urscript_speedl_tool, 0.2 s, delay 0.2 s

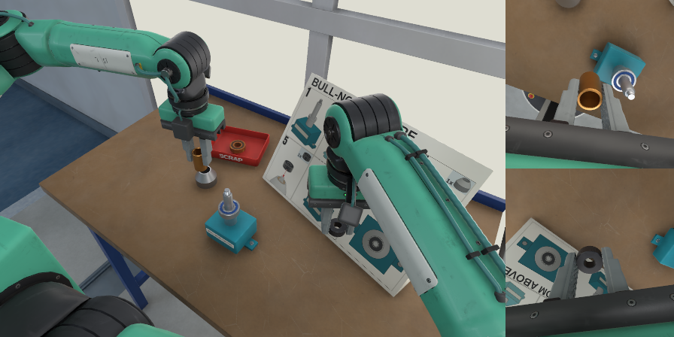R 131 466 335, 1 100 0, -100 1 6, 29. L -120 457 504, -1 100 0, 93 1 -37, 26. Base. Camera 1480, -2 70 71, 100 2 0

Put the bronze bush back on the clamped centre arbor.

speedl(in_tool([0.001, -0.001, 0.000, 0.00, 0.00, 0.00]), a=5) # right
rq_move(211) # right
speedl(in_tool([-0.039, 0.107, 0.040, 0.00, 0.00, 0.00]), a=5) # left
rq_move(255) # left
set_base([0.000, 0.000, 0.00])
